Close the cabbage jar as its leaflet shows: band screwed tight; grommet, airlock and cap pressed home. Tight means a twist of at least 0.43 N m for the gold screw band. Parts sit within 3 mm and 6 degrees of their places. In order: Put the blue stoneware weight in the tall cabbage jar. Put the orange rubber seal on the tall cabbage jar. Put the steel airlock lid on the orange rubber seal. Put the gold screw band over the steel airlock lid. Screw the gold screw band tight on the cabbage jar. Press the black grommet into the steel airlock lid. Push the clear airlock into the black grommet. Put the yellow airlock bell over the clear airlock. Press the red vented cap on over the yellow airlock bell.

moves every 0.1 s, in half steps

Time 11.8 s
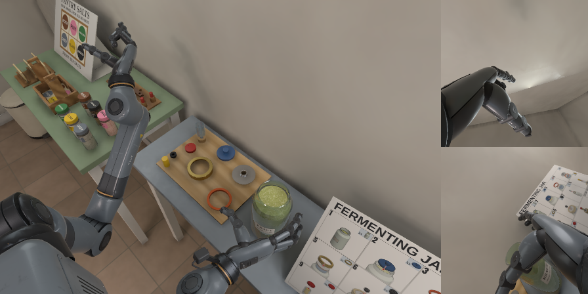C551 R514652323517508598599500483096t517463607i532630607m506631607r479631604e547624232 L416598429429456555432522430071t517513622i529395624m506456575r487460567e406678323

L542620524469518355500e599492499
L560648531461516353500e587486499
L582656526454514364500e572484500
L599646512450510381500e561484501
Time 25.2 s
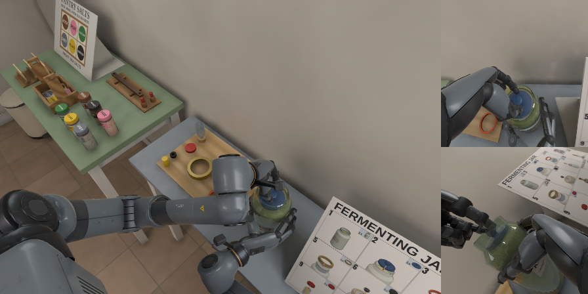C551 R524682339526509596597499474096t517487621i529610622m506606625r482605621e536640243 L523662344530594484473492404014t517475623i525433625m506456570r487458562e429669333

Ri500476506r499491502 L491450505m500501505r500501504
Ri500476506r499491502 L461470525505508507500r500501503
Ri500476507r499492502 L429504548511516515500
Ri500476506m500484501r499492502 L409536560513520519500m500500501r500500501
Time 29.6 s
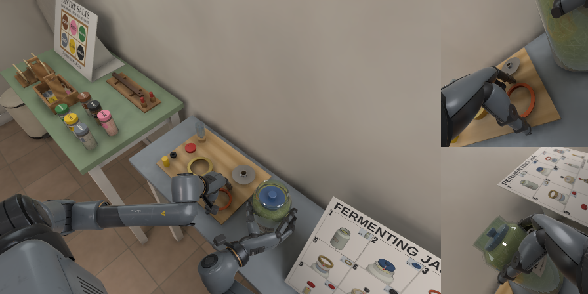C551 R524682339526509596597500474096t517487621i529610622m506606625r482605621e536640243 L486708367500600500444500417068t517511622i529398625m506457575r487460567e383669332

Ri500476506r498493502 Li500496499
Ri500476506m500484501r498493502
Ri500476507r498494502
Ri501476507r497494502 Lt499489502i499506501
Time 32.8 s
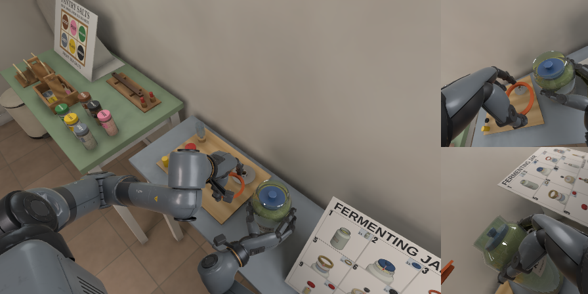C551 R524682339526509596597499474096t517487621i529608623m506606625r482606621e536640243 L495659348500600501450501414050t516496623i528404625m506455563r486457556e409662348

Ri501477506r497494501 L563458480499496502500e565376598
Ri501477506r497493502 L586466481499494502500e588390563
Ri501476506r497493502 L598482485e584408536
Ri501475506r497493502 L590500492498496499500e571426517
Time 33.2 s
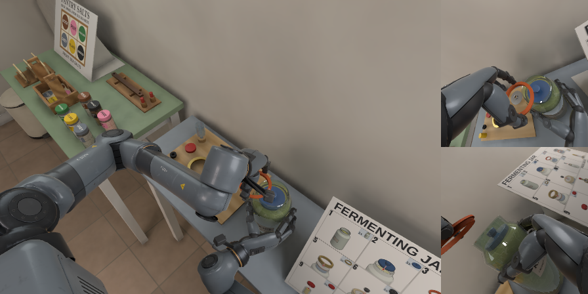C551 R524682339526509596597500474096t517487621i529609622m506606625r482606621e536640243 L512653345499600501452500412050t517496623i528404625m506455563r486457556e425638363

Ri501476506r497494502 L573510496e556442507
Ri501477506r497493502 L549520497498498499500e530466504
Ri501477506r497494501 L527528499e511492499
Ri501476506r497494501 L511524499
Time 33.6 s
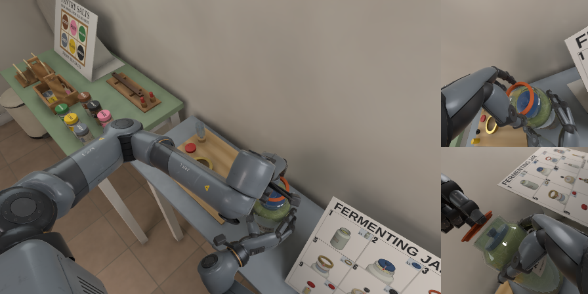C551 R524682339526509596597499474096t517487621i529609622m506606625r482606621e536640243 L523658344499600500454500411050t517496623i528404625m506455563r486457556e434630364

Ri501476506r497494501 L503512500t502492500
Ri501476506r497493502 L500504500500500497500
Ri501476506r497493502
Ri501477506r497493502
Ri501477506r497493502
Ri501476506r497494501 L500500497
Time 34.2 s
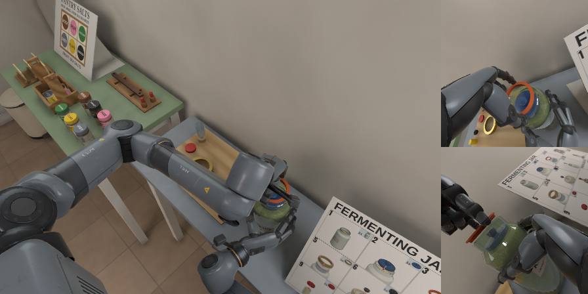C551 R524682339526509596597499474096t517487621i529609622m506606625r482606621e536640243 L523659344500600500454500411051t517497623i528404625m506455563r486457556e433631364

Ri501476506r497494501 L499500494
Ri501476506r497494501 L499500494
Ri501477506r497493502 L498504496
Ri501477506r497493502 L498508499
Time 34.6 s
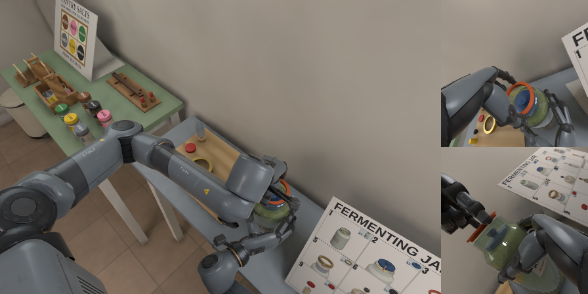C551 R524682339526509596597499474096t517487621i529609622m506606625r482606621e536640243 L523659343500600500454500411051t517497623i528404625m506455563r486457556e433632363

Ri501476506r497493502 L500510500
Ri501476506r497493502 L500510500
Ri501476506r496493502 L500510500
Ri501477506r496493502 L500510500
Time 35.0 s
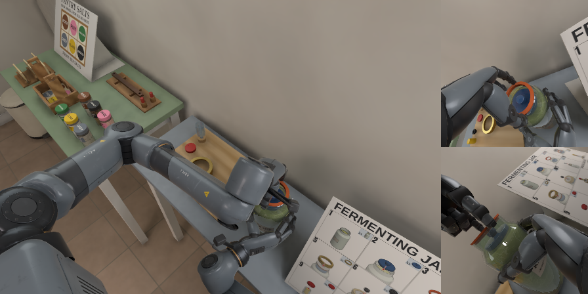C551 R524682339526509596597499474096t517487621i529608623m506606625r482606621e536640243 L523661343500600500454500411051t517497623i528404625m506455563r486457556e433633363

Ri501477506r496494501 L500508500
R500500500i501477506r496494501 L500498500
Ri501476506r496494501
Ri501476506r496493502
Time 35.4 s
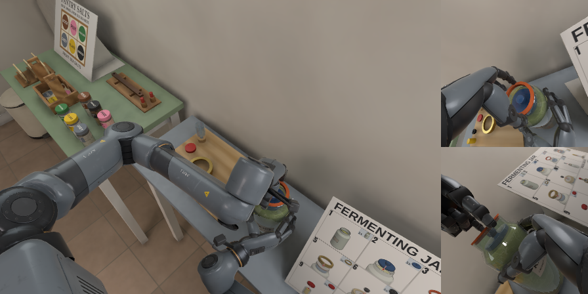C551 R524682339526509596597500474096t517487621i529609622m506606625r482606621e536640243 L523661343500600500454500411051t517497623i528404625m506455563r486457556e433633363

Ri501476506r496493502
Ri502477506r496493502
Ri502477506r496493502
Ri502477506r496493502 Lt500496500i499505501
Ri502476506r496494501 Lt500499500i500500501
Ri502476506r496494501 Lt500501500i500499500
Ri502476506r496494501 Lt500502500i500499500
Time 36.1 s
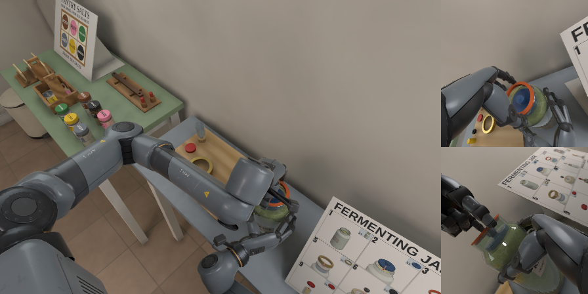C551 R524682339526509596597500474096t517487621i530610622m506606625r482606621e536640243 L523661343500600500454500411052t517497623i528402625m506455563r486457556e433633363

Ri502476506r496493502 Lt500503501i500499500
Ri502476507r496493502 Lt500503500i500498500
Ri502476507r496493502 Lt500510500i500494499m500501504r500501504
Ri502476506r496494501 Li500496500m500501507r500501505
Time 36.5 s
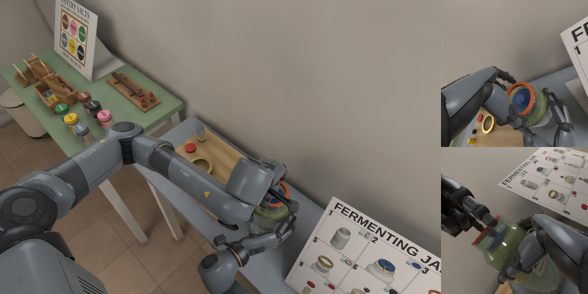C551 R524682339526509596597499474096t517487621i529609622m506606625r482606621e536640243 L523661343500600500454500411060t517503623i529398625m506456564r487458557e433633363

Ri502476506r496494501 Li500499500m500501507r500501505
Ri502476506r496494501 Lt500502500m500500506r500501506
Ri502476506r496493502 Lm500500504r500501505
Ri502476506r496493502 Li500499500m500499503r500501504
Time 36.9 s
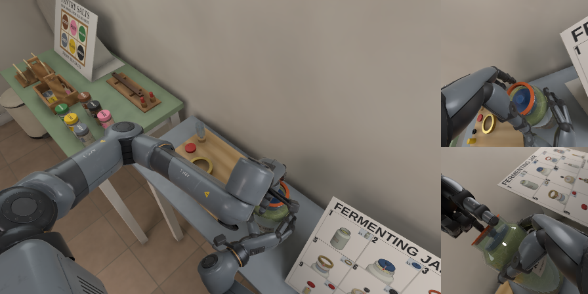C551 R524682339526509596597500474096t517487621i530610622m506606625r482605621e536640243 L523661343500600500454500411065t517510623i529399625m506457572r487459564e433633363

Ri502476507r496493502
Ri502476507r496494501 Lr500500501
Ri502476506r496494501
Ri502476506r496494501
Ri502476506r496493502
Ri502476506r496493502 L500494500t500492501i499506500
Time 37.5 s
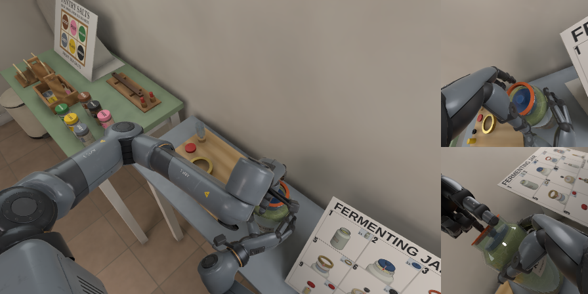C551 R524682339526509596597500474096t517487621i530610622m506606625r482605621e536640243 L523661343500600500454500411066t517510623i529398625m506456574r487460567e433633363

Ri502476506r496493502 L500482500t500487500i499512500
Ri502476507r496494501 L497470510t500487496i499511498
Ri502476507r496494501 L492464525500502500500t500489492i499511492
Ri502475506r496494501 L481478554500506500500t500489485i499512485
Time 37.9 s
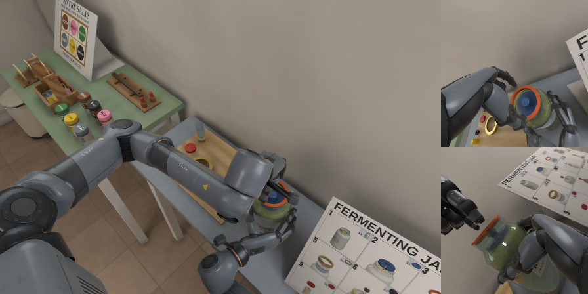C551 R524682339526509596597500474096t517487621i529609622m506606625r482606621e536640243 L523655346500600500454501411042t517493620i527413622m506456574r487460567e432631364

Ri502476506r496493502 L471510588499508502500t500489488i499511487
Ri502476506r496493502 L463540610499510502500t500494495i500505496
Ri502476506r496493502 L462558614500510500500t500498500i500501500m500500499r500500499e406492516
Ri502476506r496494501 L465574608501510498500t500497499i500500499m500500501r500499500
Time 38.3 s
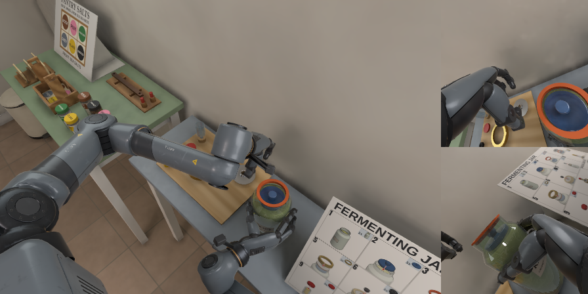C551 R524682339526509596597499474096t517487621i530610622m506606625r482605621e536640243 L515662367500600500448500415028t517484610i527423611m506456574r487460567e415629368

Ri502476507r496494501 L465588598500512500500t500499498i500502498r500500501
Ri502476507r496494501 L470598587500512500500t500499498i500502498m500500501r500500501
Ri502476506r496493502 L474604575501510498500t500499499i500503499
Ri502476506r496493502 L481598554501508498500t500498499m500500499r500500499
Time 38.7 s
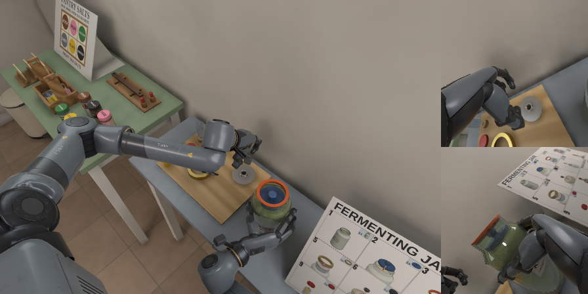C551 R524682339526509596597499474096t517487621i529610622m506606625r482605621e536640243 L509682386499600500441500420025t517482608i526426609m506456575r487460567e403632367

Ri502476506r496493502 L490584528t500499500e492522491
Ri502476506r496494501 L496556507t500499500i500502500
Ri502476507r496494501 L500524500i500501500
Ri502476507r496494501 L500506500i500499500m500500501
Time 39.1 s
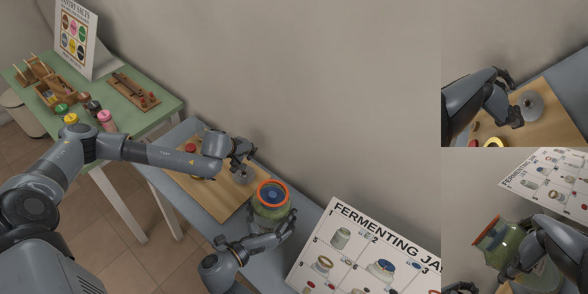C551 R524682339526509596597500474096t517487621i529609622m506606625r482606621e536640243 L507694390500600500439500421022t517480607i526428609m506456574r487460566e402635366

Ri502475506r496493502 Li500499500
Ri502476506r496493502
Ri502476506r496493502
Ri502476506r496494501 L500504500
Ri502476506r496494501 L501526498
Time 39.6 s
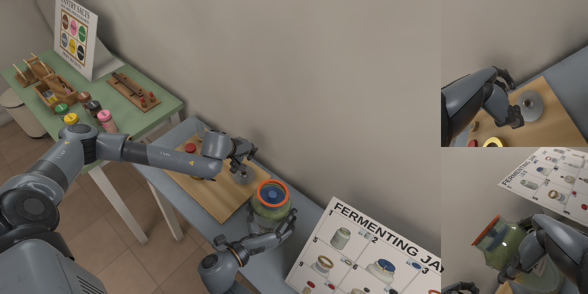C551 R524682339526509596597500474096t517487621i530610622m506606625r482605621e536640243 L507695391500600501439500421022t517480607i526427609m506456575r487460566e402635366

Ri502475507r496494501 L503550497498498499500
Ri502475507r496493502 L503558497
Ri502476506r496493502 L501552498500500500500
Ri502476506r496493502 L498540499
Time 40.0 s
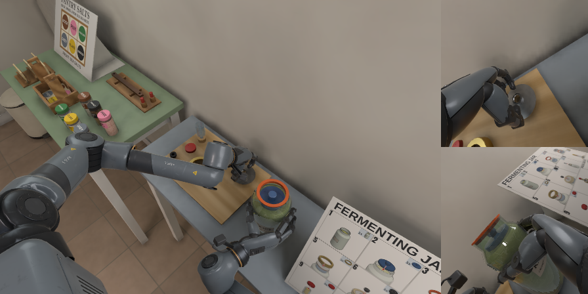C551 R524682339526509596597499474096t517487621i529608623m506606625r482606621e536640243 L508707390500600500440499420022t517480607i526427609m506456575r487460566e404641363

Ri502477506r496493502 L498526499
Ri502477505r495493502 L500512500
Ri502476506r495493502
Ri502477506r495493501
Ri502478505r495493501
Ri502476506r495494501 Lt500498500i500502500
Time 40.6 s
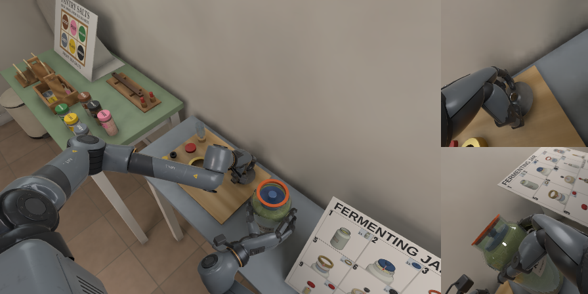C551 R524682339526509596597499474096t517487621i529610622m506606625r482605621e536640243 L508709390500600500440500420022t517480607i526427609m506456575r487460566e404642363

Ri502476506r495493502 Lt500492500i499508500
Ri502476506r495493502 Lt500489500i499511500
Ri502476506r495493502 Lt500490500i499510500
Ri502476507r495494501 Lt500497500i500499500
